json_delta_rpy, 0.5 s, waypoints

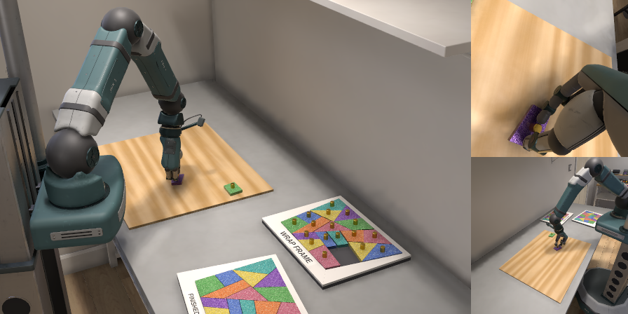R 275 390 26, -1 34 -94, -24 -92 -32, 13, tips 18 14 126, 20 43 118, 5 40 64. Base. Camera 302 -1335 985, 8 88 -46, 99 -11 -4

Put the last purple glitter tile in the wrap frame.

{"arm": {"position": {"x": 0.4, "y": 0.3, "z": -1.9}, "grip": 0.00, "thumb": {"thumb_x": 1.0, "thumb_y": 10.0, "thumb_z": -1.0}, "index": {"index_x": 0.0, "index_y": -2.0, "index_z": -1.0}, "middle": {"middle_x": 0.0, "middle_y": 0.1, "middle_z": 0.0}}}
